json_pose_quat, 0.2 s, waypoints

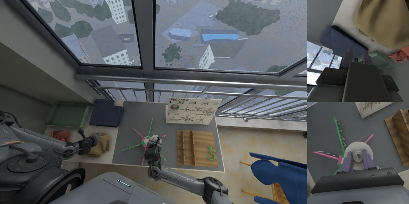R 252 16 171, 43 3 -90, 8 -100 1, 30. L 112 458 174, 27 33 -90, -77 64 0, 32. Base. Head 22 67. Camera 214 22 1008, 36 15 -92, 37 -93 0
{"right": {"position": [0.252, 0.016, 0.171], "rotation": [0.006, -0.974, -0.038, -0.222], "gripper": 0.030}, "left": {"position": [0.112, 0.458, 0.174], "rotation": [0.197, -0.412, 0.885, 0.094], "gripper": 0.032}, "base": [0.000, 0.000, 0.000], "head": [0.384, 1.171]}

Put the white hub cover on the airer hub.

{"right": {"position": [0.231, 0.058, 0.163], "rotation": [0.017, -0.973, -0.068, -0.220], "gripper": 0.000}, "left": {"rotation": [0.196, -0.412, 0.885, 0.094]}}
